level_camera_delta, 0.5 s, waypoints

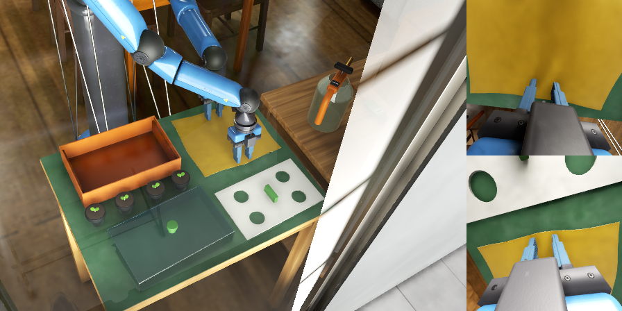R 181 1224 988, 8 99 -14, -87 0 -49, 32. L 81 1224 1163, 7 99 -13, -87 0 -49, 32. Base. Camera 1239, 10 77 63, 99 -12 0

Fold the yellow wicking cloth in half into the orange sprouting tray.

R500503500501500501492 L501504501500500499492 B500500500
